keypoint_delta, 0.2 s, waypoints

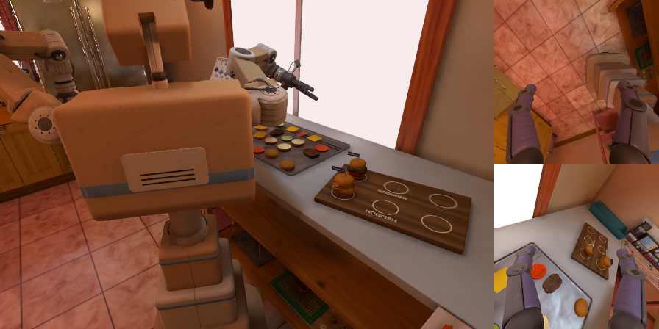R 249 312 1123, 76 38 -52, -32 -49 -81, 126, tips 0 -74 146, 0 74 147. L -633 363 968, 0 100 0, 99 0 13, 126, tips 0 75 146, 0 -74 147. Base. Camera 572, -3 49 87, 100 5 0

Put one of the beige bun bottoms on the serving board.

R533495470353604538524589543t500500500i500500500 L500500500499500500499500500
